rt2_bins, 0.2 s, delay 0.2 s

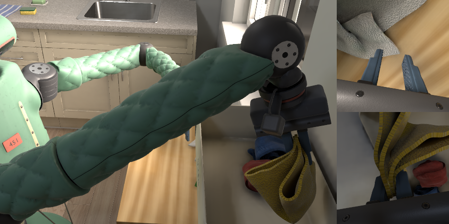R 991 -259 545, 40 3 -92, -91 -8 -40, 10. L 683 355 55, 5 4 -100, -77 -63 -7, 33. Camera 897 -750 933, -23 79 -56, 96 29 3

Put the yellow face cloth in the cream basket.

0 129 128 114 128 129 128 255 128 128 128 128 128 128 179
